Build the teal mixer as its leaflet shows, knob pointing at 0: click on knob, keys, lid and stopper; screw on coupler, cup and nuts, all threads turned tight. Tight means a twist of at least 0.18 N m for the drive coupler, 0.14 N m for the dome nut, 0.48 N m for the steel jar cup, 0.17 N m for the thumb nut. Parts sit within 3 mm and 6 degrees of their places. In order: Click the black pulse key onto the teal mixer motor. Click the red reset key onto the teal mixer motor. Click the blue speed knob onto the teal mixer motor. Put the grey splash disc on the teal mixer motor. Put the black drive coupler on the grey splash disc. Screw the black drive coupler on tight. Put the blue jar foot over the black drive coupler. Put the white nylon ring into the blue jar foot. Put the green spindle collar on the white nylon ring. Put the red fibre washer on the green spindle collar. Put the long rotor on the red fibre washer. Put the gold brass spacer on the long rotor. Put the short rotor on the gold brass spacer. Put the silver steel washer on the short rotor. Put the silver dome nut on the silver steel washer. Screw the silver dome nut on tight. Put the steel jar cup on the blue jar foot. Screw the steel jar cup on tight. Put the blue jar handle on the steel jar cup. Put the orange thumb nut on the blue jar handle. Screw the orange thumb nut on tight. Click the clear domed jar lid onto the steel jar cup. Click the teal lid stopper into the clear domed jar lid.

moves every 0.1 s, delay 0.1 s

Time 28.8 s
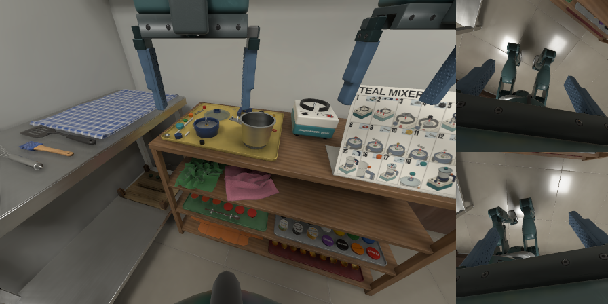C537 R556523309500600500600500500110e608490259 L491524309500600500600500501110e422484280 E500537

hold
B503500502
B511502507
B521504514
B532506520
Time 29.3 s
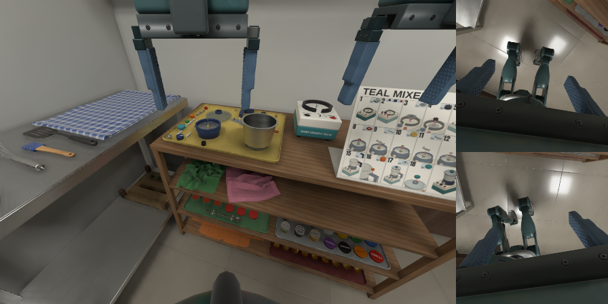C537 R556522309500600500600500500110e608490259 L491524309500600501600500501110e422484280 E500537

B541507526
B549509532
B555510536
B559512539
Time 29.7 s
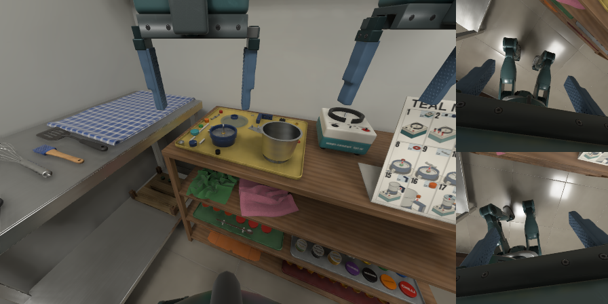C537 R556523309500600500600500500110e609490255 L491524309500600501600500501110e423484278 E500537

B563513541
B564513542
B564512542
B562512541
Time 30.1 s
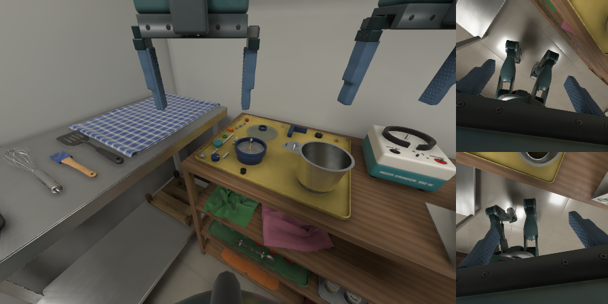C537 R556523309500600500600500500110e609490254 L491524309500600500600500501110e424484278 E500537

B558511538
B553510535
B546509530
B538507525
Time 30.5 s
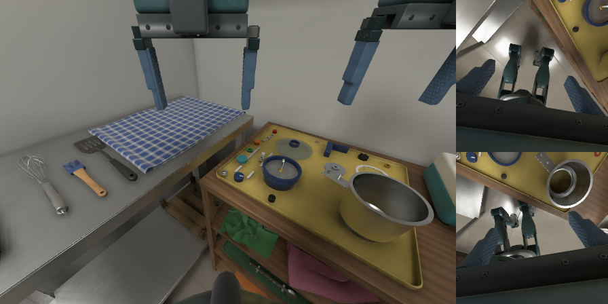C537 R556523309500600500600500500110e609490255 L491524309500600500600500501110e423484278 E500537

B528505519
B518503512
B508502505
hold
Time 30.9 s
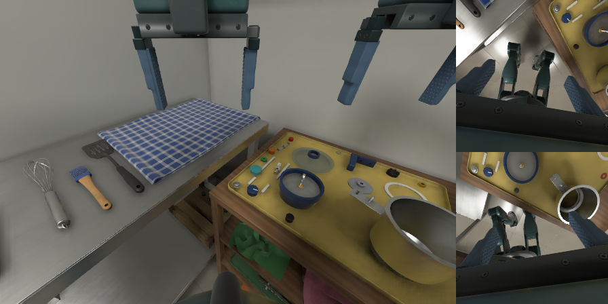C537 R556523309500600500600500500110e608490259 L491524309500600500600500501110e422484280 E500537

hold
hold
hold
hold
hold
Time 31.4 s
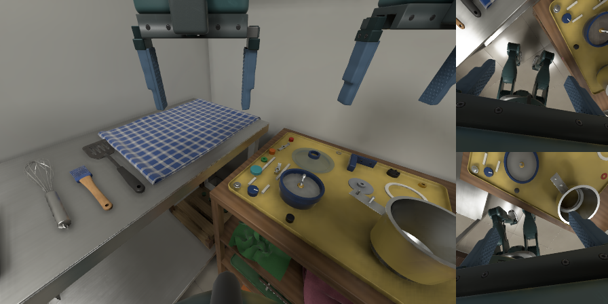C537 R556523309500600500600500500110e608490259 L491524309500600500600500501110e422484280 E500537

E494501
E473504
E442509
E411513
E395516
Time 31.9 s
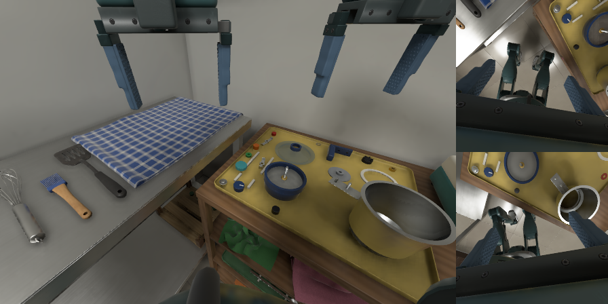C538 R543522317500600500599500515110e602490275 L479523307500600500599500516110e416483268 E491538

E397516
E421512
E454507
hold
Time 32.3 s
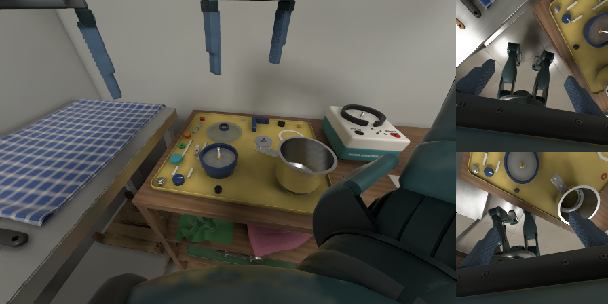C542 R502521328500600500584500555110e573488314 L448522292500600500583500556110e406482230 E466542

hold
hold
hold
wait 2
R497510499500502500460
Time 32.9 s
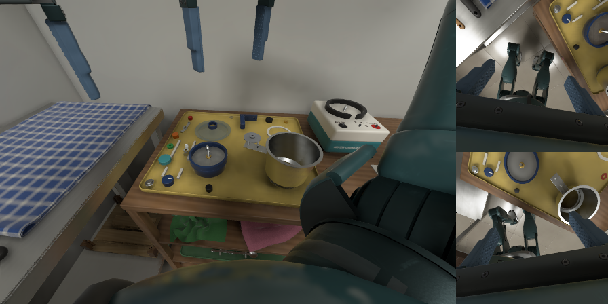C542 R500521328500600500582500557110e571488316 L446522291500600500582500558110e406482228 E465542

R493522497500504500460
R489535496500506500460e497511512
R486544495500507500460
R484551494500508500460
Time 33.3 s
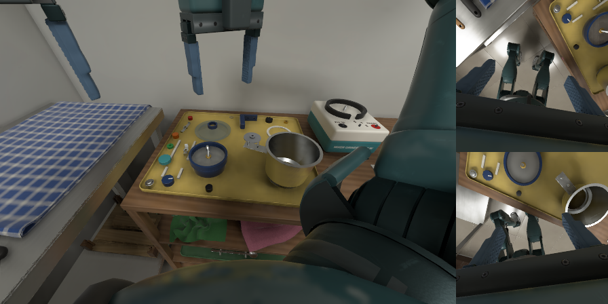C542 R496535326501600500587499550081e570492321 L446522291500600500582500558110e406482228 E465542

R483554493500509501460
R484556493500509501460e487506511
R486557495500509501467e483505510
R488558496500509500500e482508512
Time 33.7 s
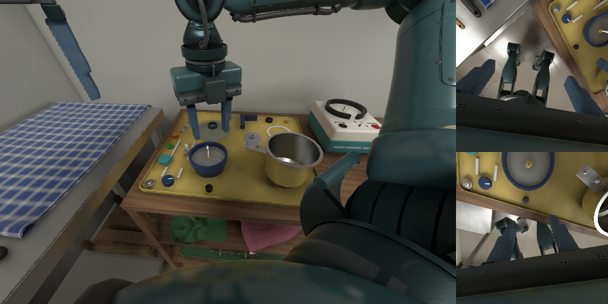C542 R489557323500600500592499539050e565494324 L446522291500600500582500558110e406482228 E465542

R491557497499509500500e483519518
R494551498500508501500e486522518
R497544499500507501500e488521515
R499532499500504501500e493520512
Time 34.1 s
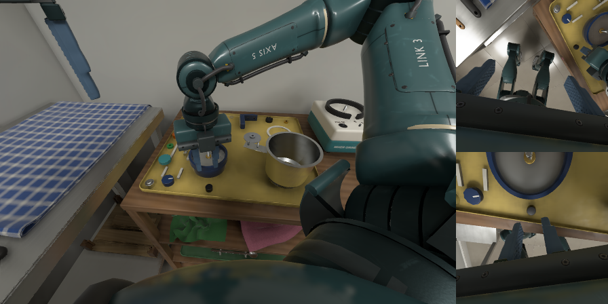C542 R486583322500600500597500526030e556503333 L446522291500600500582500558110e406482228 E465542

R499521500500502500500e497516509
R500510500e498507504
R500503500
hold
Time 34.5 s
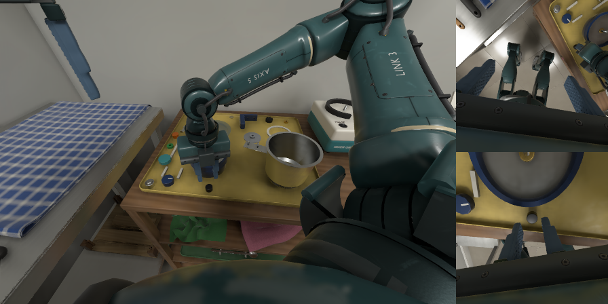C542 R486589322500600500597500524030e555507335 L446522291500600500582500558110e407482228 E465542

hold
R500500500
R500502499500502501500
R500504499500504501500
R500505499500505500500
R500506498500505500500
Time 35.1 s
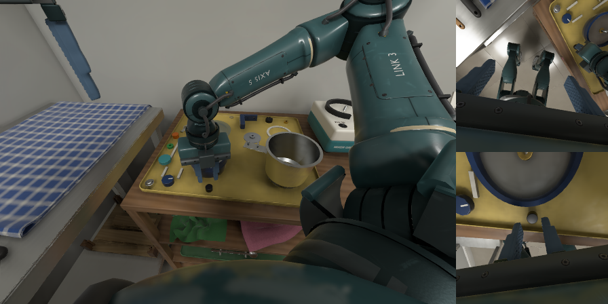C542 R486590322500600500598500520030e555508336 L446522291500600500582500558110e406482228 E465542

R500506498500505500500
R501505499500505500500
R500505499500505500500e500506503
R500505498500505500500e501509504
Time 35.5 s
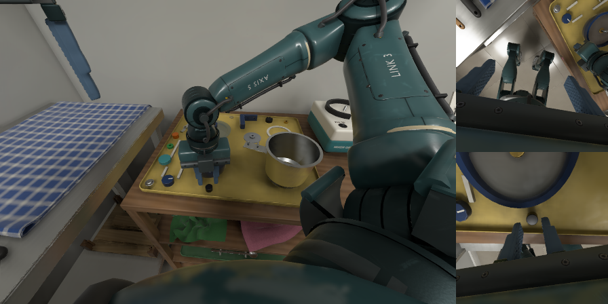C542 R486593321500600500599500513030e554509336 L446522291500600500582500558110e406482228 E465542

R500505498500505500500e501509504
R500505499e500505502
R500506500500501500500
R500505500
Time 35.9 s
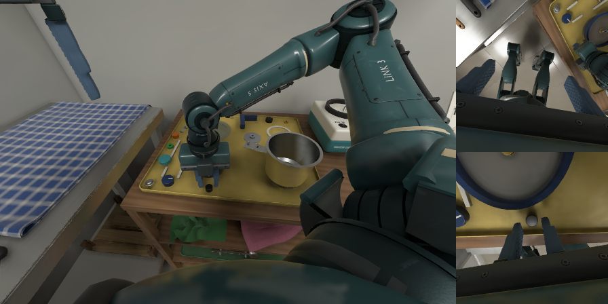C542 R486595320500600500600500507030e554511337 L446522291500600500582500558110e406482228 E465542

R500505500
R500506500
R500506500
R500506500
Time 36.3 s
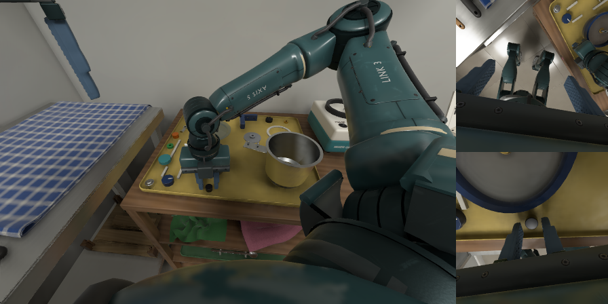C542 R486597320500600500600500507030e553512338 L446521291500600500582500558110e407482228 E465542

R500505500
R500505500
R500506500
R500506500
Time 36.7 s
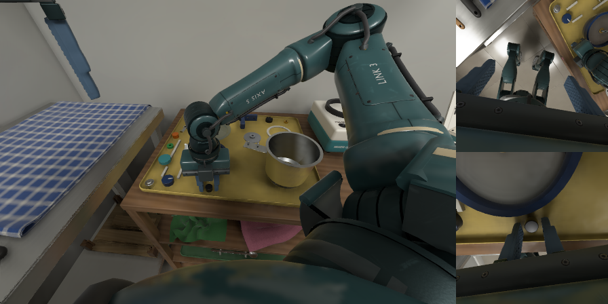C542 R486600320500600500600500507030e553513338 L446522291500600500582500558110e407482228 E465542

R500506500
R500500500
hold
hold
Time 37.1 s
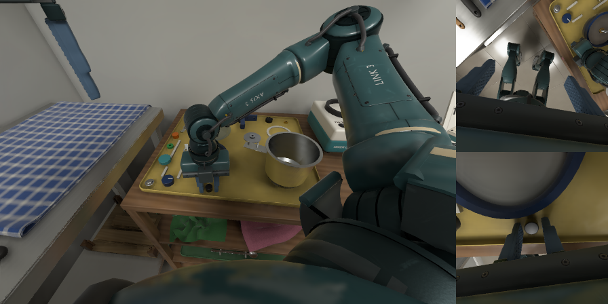C542 R486601320500600500600500507030e552514339 L446522291500600500582500558110e407482228 E465542

hold
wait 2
R501499501
R501499501500500500480
hold
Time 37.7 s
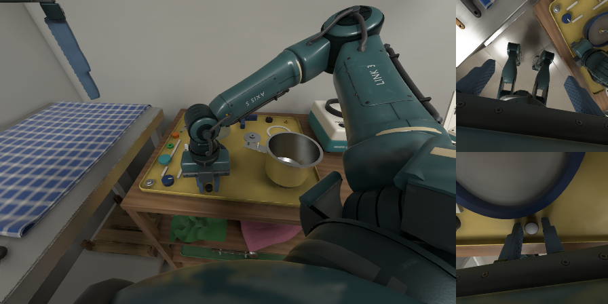C542 R486600320500600500600500507030e553514338 L446522291500600500582500558110e407482228 E465542

hold
hold
hold
hold
R500490500
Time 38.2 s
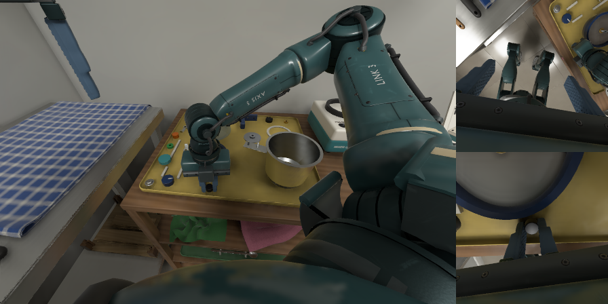C542 R486600320500600500600500507020e553514338 L446522291500600500582500558110e407482228 E465542

R500479501
R503468504500498500500
R508461508500496500500
R516461518500495500500e530492489
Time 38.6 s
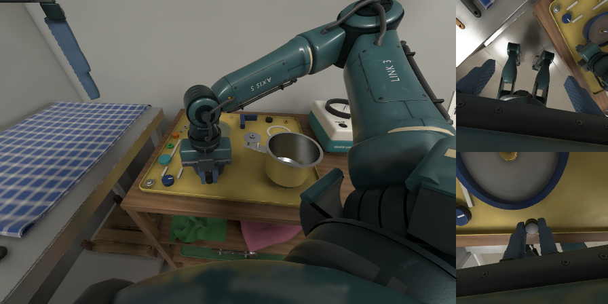C542 R487589322500600500600500509020e556511337 L446522291500600500582500558110e407482228 E465542

R524465528500495500500
R530471535500495499500
R534476538500494499500
R535481540501494499500e532511489
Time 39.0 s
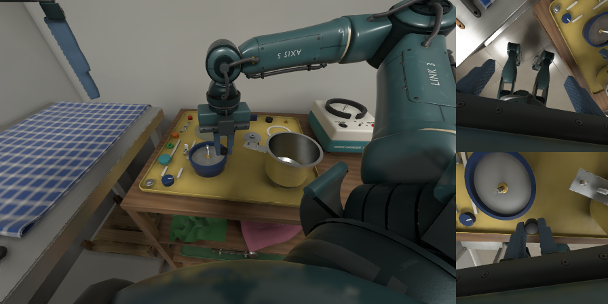C542 R500573336499600499598501518020e576513331 L446521291500600500582500558110e407482228 E465542

R536485541501494499500
R536487542501494499500
R536488543501494500500
R536488543500494500500
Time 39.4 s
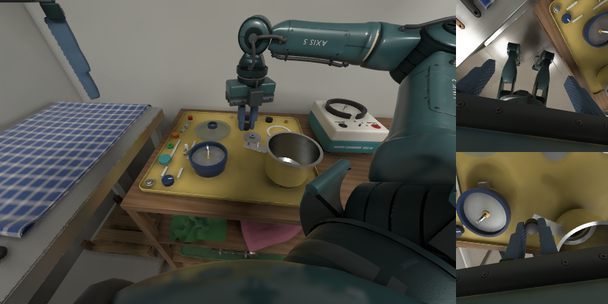C542 R514568352499600500596501526020e584518328 L446521291500600500582500558110e406482228 E465542

R536489542500494499500e509504495
R534491539501495499500
R530494536501495499500
R523501527501496499500
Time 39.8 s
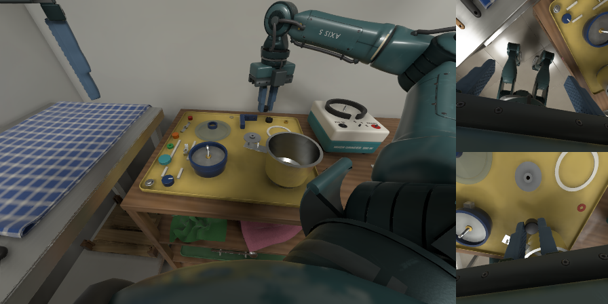C542 R529563370499600499594501535020e589521325 L446522291500600501582500558110e406482228 E465542

R515506518501498499500
R507505509
hold
hold
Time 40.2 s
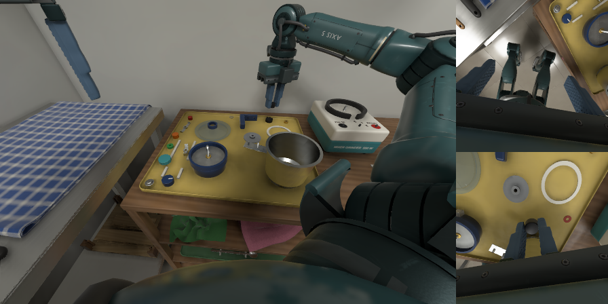C542 R535564376500600500593500537020e590522326 L446522291500600500582500558110e406482228 E465542

hold
B499498498
B494493493
B488485486
B482478479
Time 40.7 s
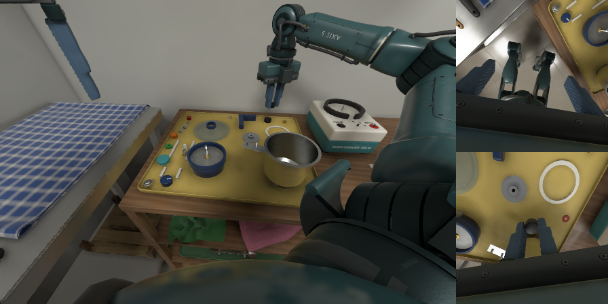C542 R535564376500600500593500537020e590522326 L446522291500600500582499558110e407482228 E465542

B478473473
B475471471
B475470470
R500500500 B476471472
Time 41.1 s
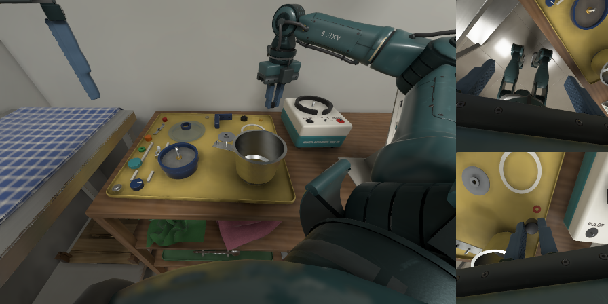C542 R535564376500600500593500537020e593522324 L446522291500600500582500558110e409482229 E465542

B479475475
B484481481
B490488488
hold
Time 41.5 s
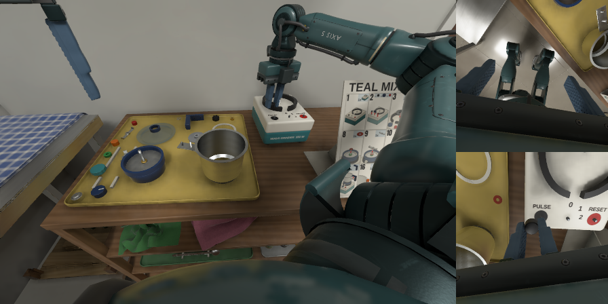C542 R535565376499600500593500537020e589522326 L446522291500600500582500558110e406482228 E465542

hold
hold
hold
hold
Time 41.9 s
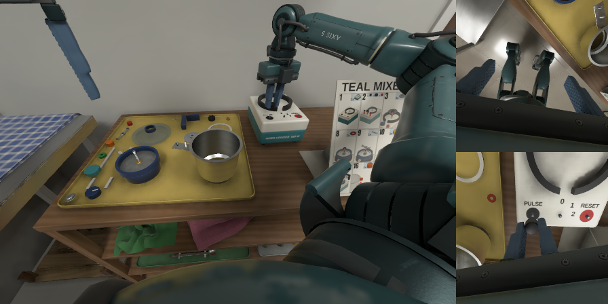C542 R535564376500600500593500537020e590522326 L446522291500600500582500558110e407482228 E465542

hold
hold
R501508500
R501514501
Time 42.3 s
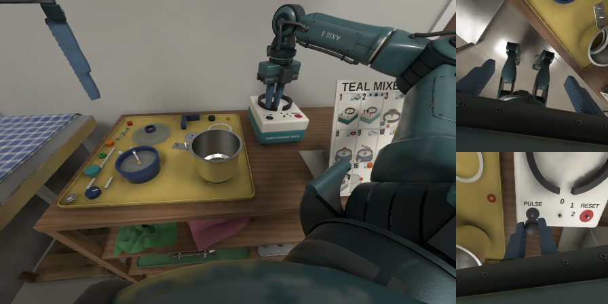C542 R535566377500600500593500537020e590523326 L446522291500600500582500558110e407482228 E465542

R501511501
hold
hold
hold
hold
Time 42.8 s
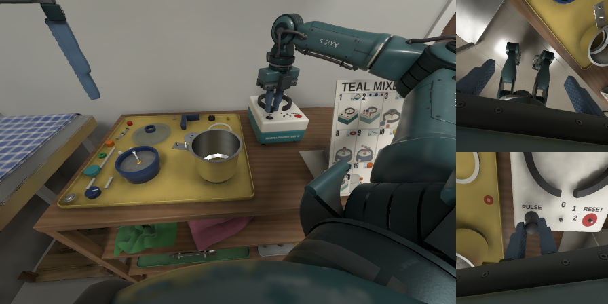C542 R535569377500600500593500537020e590524326 L446522291500600500582500558110e406482228 E465542

R499500499
R499502499
R500504500
R500505500
R500506500
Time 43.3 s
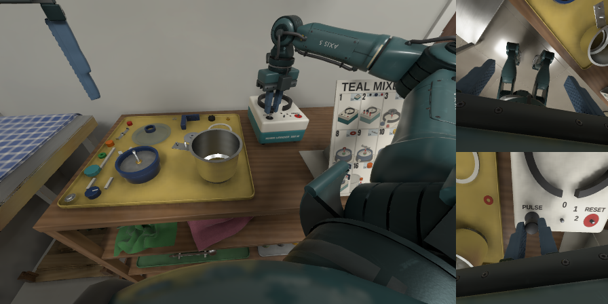C542 R535570376500600500593500537020e590524326 L446522291500600500582500558110e406482228 E465542

R500506500
R500506500
R500506500
R500506500
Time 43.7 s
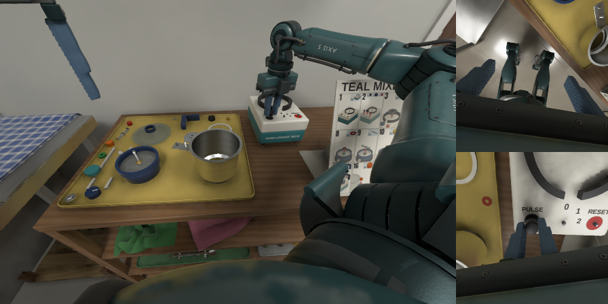C542 R535572376500600500593500537020e590525326 L446522291500600500582500558110e406482228 E465542

R500505500
R500505500
R500505500
R500506500
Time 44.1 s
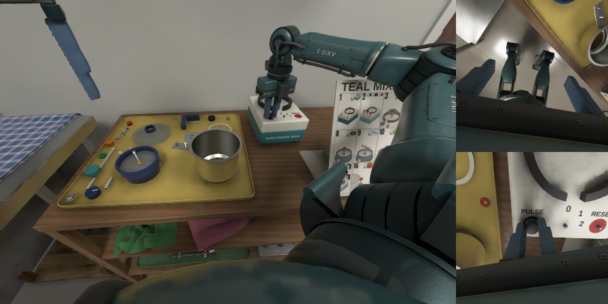C542 R535575376500600500593500537020e591526326 L446522291500600500582500558110e406482228 E465542

R500507500
R500510500
R500510500
hold
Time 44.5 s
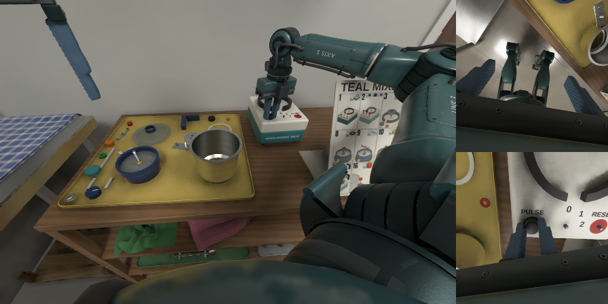C542 R535575377500600501593500537020e591526326 L446522291500600501582500558110e406482229 E465542

hold
R500505500
R500501500500500500510
R500500500500500500509
hold
R500499500
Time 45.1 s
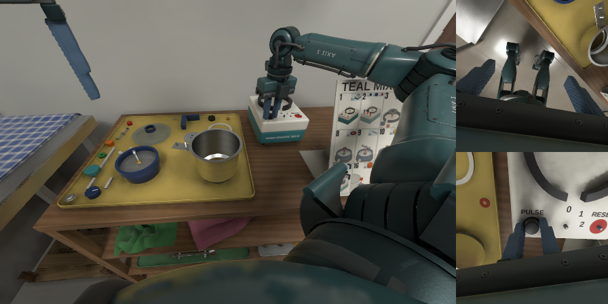C542 R535575376500600500593500537028e591526326 L446522291500600500582500558110e406482228 E465542

R500497500
R500489500
R501481501500502500500
R505478506500509500500
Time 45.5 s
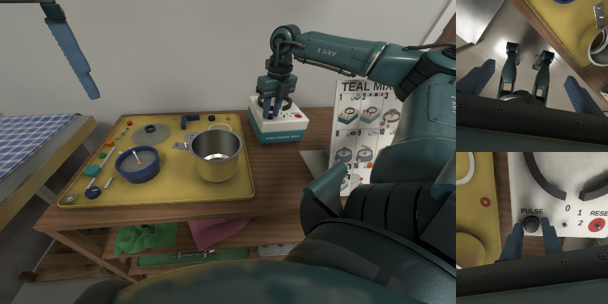C542 R535573376500600501593500537029e591526326 L446522291500600500582500558110e406482228 E465542

R512479513500516500500
R521483523500522500500
R527488531500525500500
R530492534499526500500
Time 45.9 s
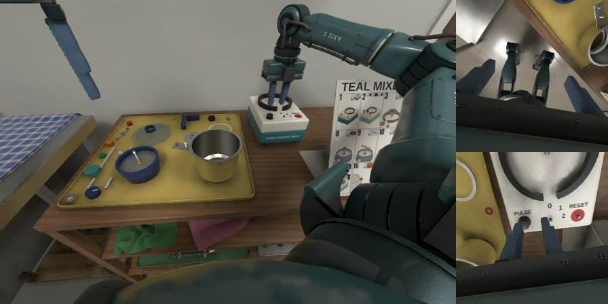C542 R540564382500600501599500516029e589523326 L446522291500600500582500558110e407482228 E465542

R529495533499525500500
R523497527500521500500
R516498519501515500500
R509499510501508500500
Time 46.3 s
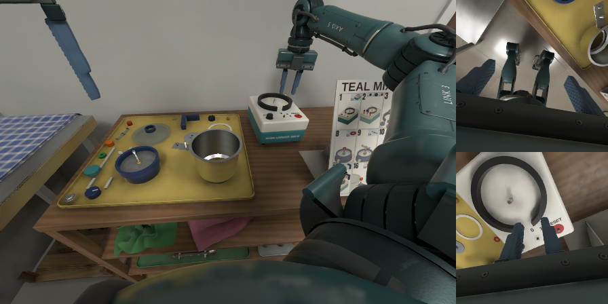C542 R552561396500600500598500479029e584521329 L446522291500600500582500558110e406482228 E465542

hold
R500500501
hold
hold
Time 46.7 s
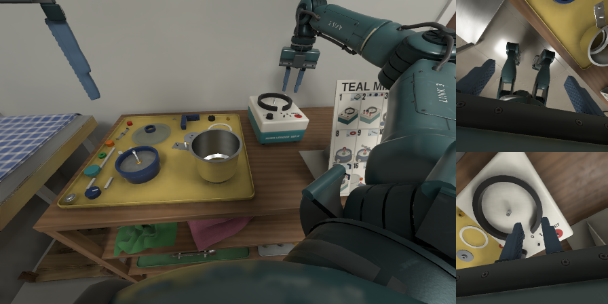C542 R555560399500600501596501472029e583521330 L446522291500600500582500558110e406482228 E465542

B501501501
B503503509
B506507525
B510513542
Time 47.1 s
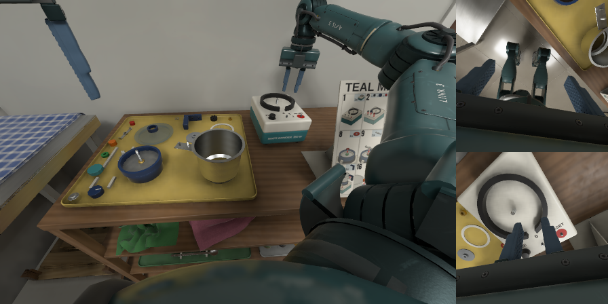C542 R555561399499600501596501472029e584521329 L446522291500600500582500558110e407482229 E465542

B513517554
B515519562
B515520565
B515520563
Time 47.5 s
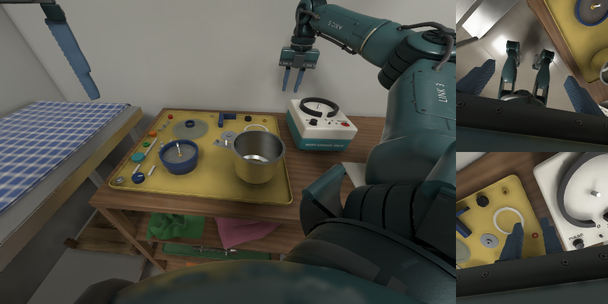C542 R555561399500600501596501472029e587521328 L446522291500600500582500558110e408482230 E465542

B513517555
B510513542
R502500500500500500500 B506508526
B503503512
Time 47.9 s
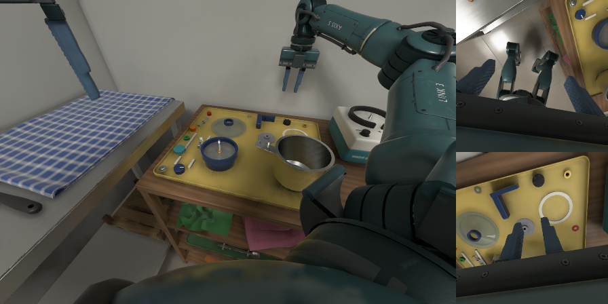C542 R555560399500600500596500472029e584521329 L446522291500600501582499558110e407482229 E465542

B503502512
R501501500 B508504525
B513508541
B517511555
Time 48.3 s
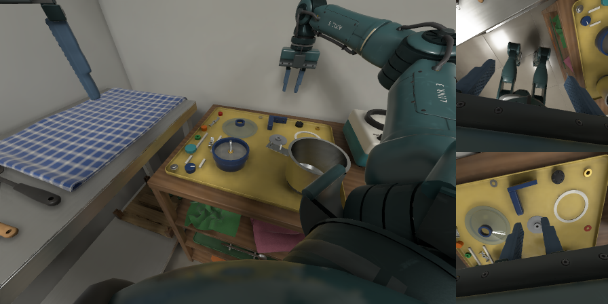C542 R555561399500600500596500472029e585521328 L446522291500600501582500558110e407482229 E465542

B520513563
B521513565
B519512561
B516510553
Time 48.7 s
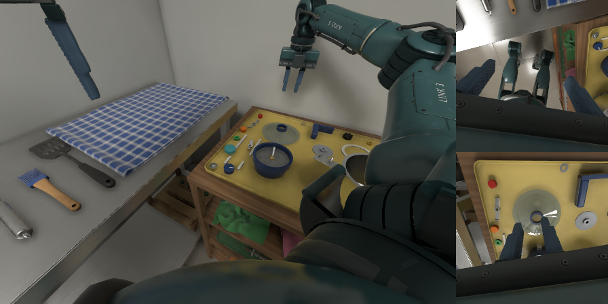C542 R555561399500600500596500472029e583521330 L446522291500600500582500558110e407482228 E465542

B512508541
B508505525
hold
hold
